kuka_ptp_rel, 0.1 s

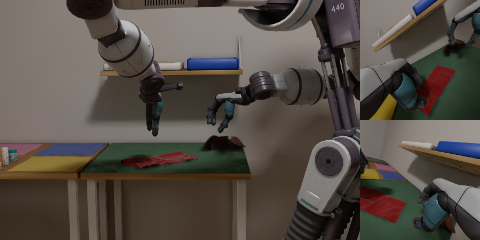R joints 29 51 -57 133 -15 -73 89, 526 -140 896, 38 15 -91, 91 -21 35, 44, tips 21 26 153, 30 90 154, 6 91 154. L joints 106 55 -128 121 13 -28 78, 585 134 909, 14 -12 -98, -77 61 -19, 40, tips 21 -28 153, 30 -88 154, 6 -89 155. Torso joints 541. Base. Camera -784 1398 1202, 69 -71 -14, -72 -70 -1

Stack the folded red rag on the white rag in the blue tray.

R: PTP_REL {A1 0.39, A2 0.69, A3 0.29, A4 -0.28, A5 1.53, A6 1.01, A7 -0.16}
R: GRIP(44.0)
L: PTP_REL {A1 1.43, A2 -1.98, A3 -0.92, A4 -1.22, A5 4.65, A6 1.29, A7 -3.52}
L: GRIP(40.0)
